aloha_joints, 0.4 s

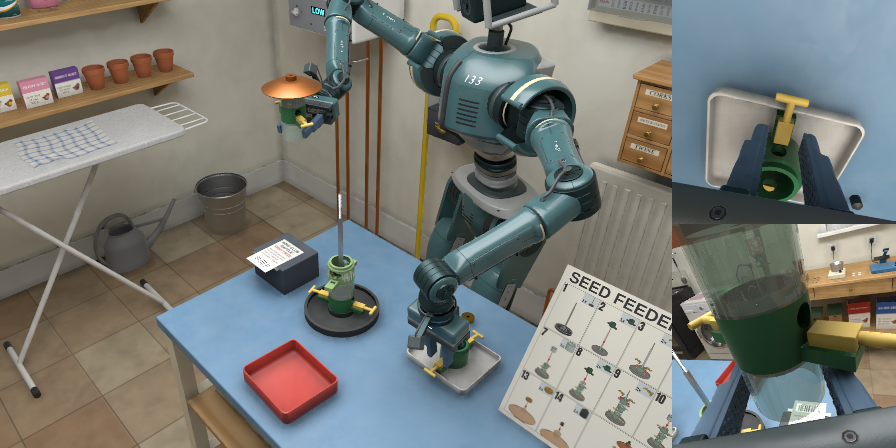R joints 128 27 -132 114 -8 -32 -46, 557 10 1236, 75 63 -18, 64 -77 0, 57. L joints 89 67 -111 69 -78 79 21, 438 513 943, -16 -6 -98, 37 -93 0, 28. Torso joints 483. Base. Camera 911 1218 1788, -29 -79 -54, -93 36 -2
[1.556, 1.170, -1.933, 1.196, -1.369, 1.382, 0.368, 0.25, 2.235, 0.464, -2.308, 1.986, -0.140, -0.566, -0.802, 0.51, 0.483, 0.000, 0.000, 0.000]

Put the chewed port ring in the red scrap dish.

[1.680, 1.133, -1.958, 1.326, -1.448, 1.560, 0.006, 0.73, 2.235, 0.463, -2.310, 1.987, -0.145, -0.569, -0.797, 0.44, 0.484, 0.000, 0.000, 0.000]
